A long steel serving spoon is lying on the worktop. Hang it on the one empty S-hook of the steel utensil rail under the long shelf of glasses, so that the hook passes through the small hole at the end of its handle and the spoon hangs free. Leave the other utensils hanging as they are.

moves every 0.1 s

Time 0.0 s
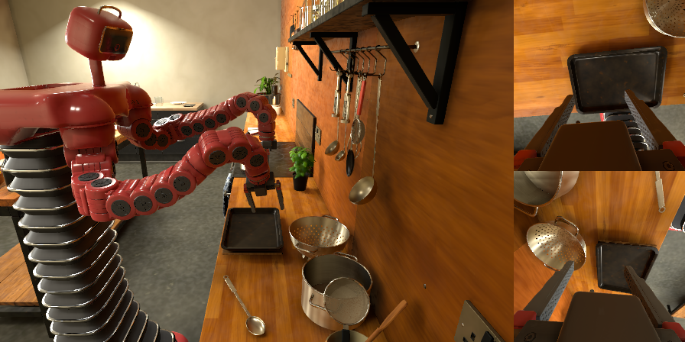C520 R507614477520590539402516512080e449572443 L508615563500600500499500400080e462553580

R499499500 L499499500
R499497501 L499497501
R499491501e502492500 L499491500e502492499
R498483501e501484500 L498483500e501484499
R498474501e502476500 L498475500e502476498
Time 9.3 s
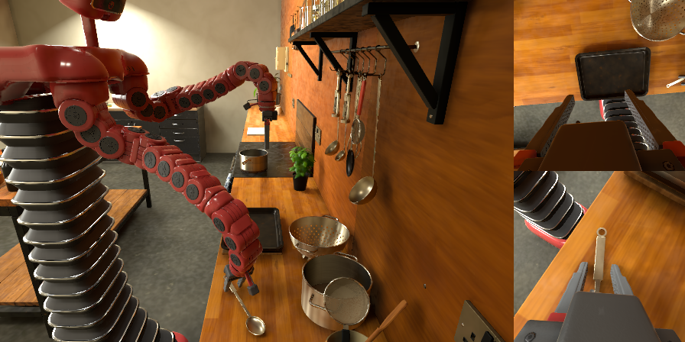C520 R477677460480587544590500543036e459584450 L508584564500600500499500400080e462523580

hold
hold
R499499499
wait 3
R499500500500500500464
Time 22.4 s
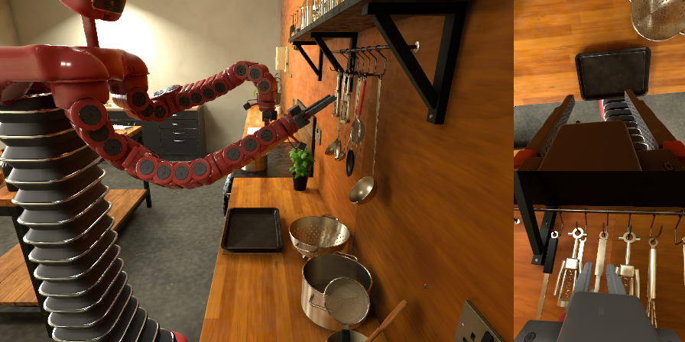C520 R557528502584449519518494402022e455583483 L508585564500600500499500400080e462522580

R492500500499498498500 L498499500
L499499500
R498499501
hold
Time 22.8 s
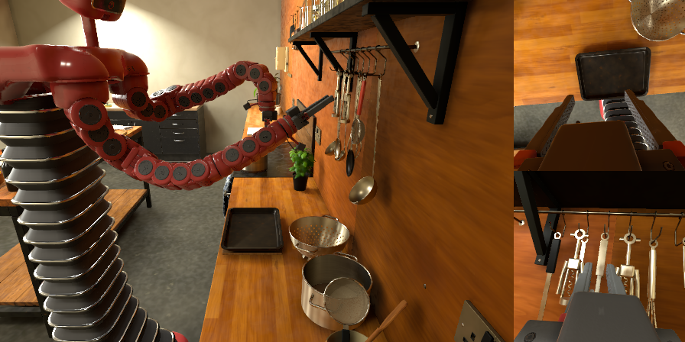C520 R557528502583448520520494402022e454584482 L508585564500600500499500400080e462522580

hold
R488502497499497499540
R478506496497495498540
R467510495496492498540
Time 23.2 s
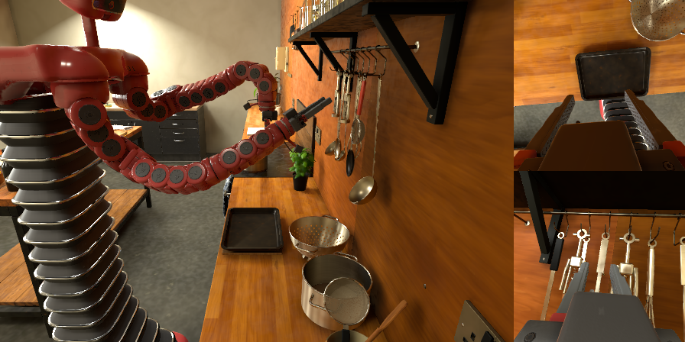C520 R553530501582448524523492403040e452585478 L509585564500600500499500400080e462522580

R462512496495491497540
R462515496495490498532
R464516497495491499500
R470513499496493500500
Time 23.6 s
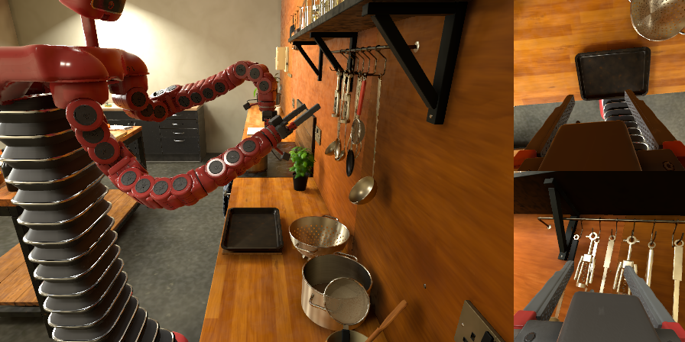C520 R540535500579449535532486406079e443590465 L508584564500600500499500400080e462522580

R477512499497495500500
R486506500
hold
hold
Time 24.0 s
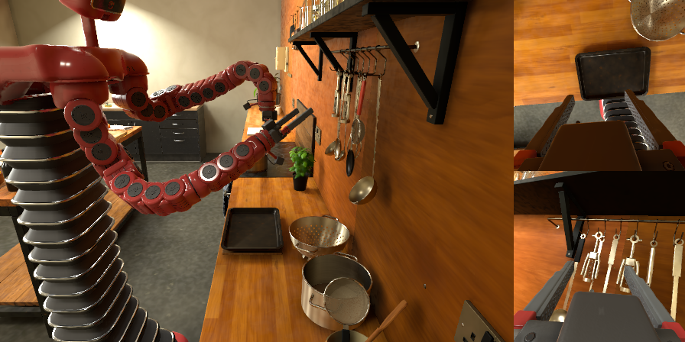C520 R536538500578450538535485408079e439593459 L508585564500600500499500400080e462522580

hold
R498499500500499500500
hold
hold
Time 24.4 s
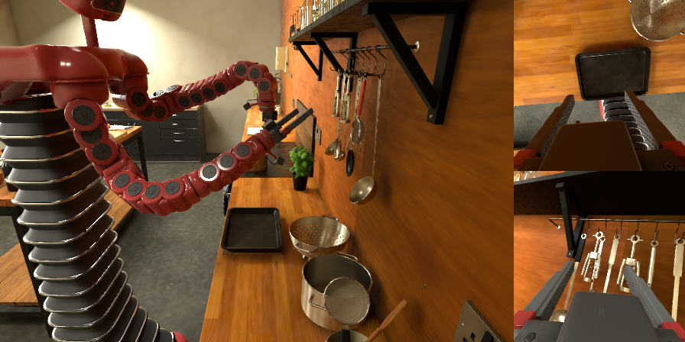C520 R536538500577450539536484408079e439592459 L508585564500600500499500400080e462522580

hold
hold
hold
hold
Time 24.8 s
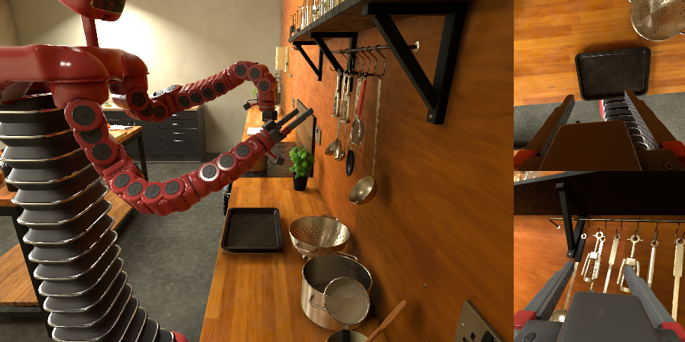C520 R536538500577450539536485408079e439592459 L508585564500600500499500400080e462522580

hold
hold
hold
hold
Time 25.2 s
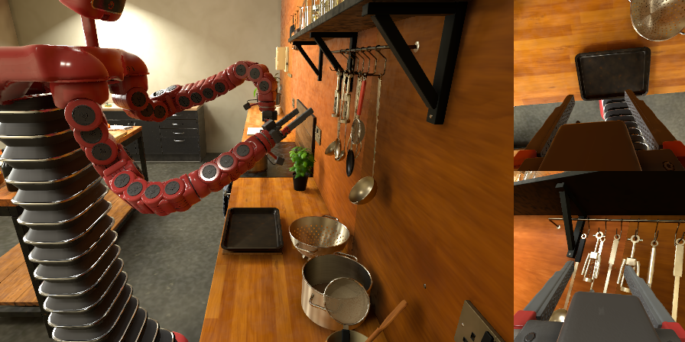C520 R536538500577450539536485408079e439592459 L508585564500600500499500400080e462522580

done
